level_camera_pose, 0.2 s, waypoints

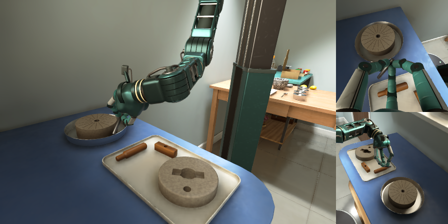R -135 231 550, -38 69 61, 91 39 13, 5, tips 0 -15 153, 9 5 150, -6 3 152. Base. Camera 347, 1 36 93, 100 -3 0
R466558387462569561591539513005t500500500i500500500m500500500 B500500500

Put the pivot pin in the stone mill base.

R461556391453560565588538528000t500507497i498499499m505497497
